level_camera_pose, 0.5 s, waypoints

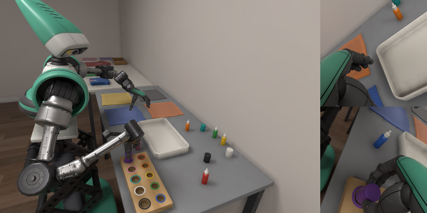R -120 561 657, -5 100 -2, -18 1 98, 25, tips 16 25 125, 24 65 125, 6 66 125, -10 43 56, -22 42 51. L -103 482 995, 0 100 0, -91 0 -42, 96, tips 15 12 123, 21 -106 124, 4 -106 125, -13 -107 122, -28 -104 102. Base. Camera 1446, 2 43 90, 100 -5 0
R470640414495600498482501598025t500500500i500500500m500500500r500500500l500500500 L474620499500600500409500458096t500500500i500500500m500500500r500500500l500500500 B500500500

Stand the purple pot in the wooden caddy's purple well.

R470643414495600498482501598011t502515497i499491498m500494498
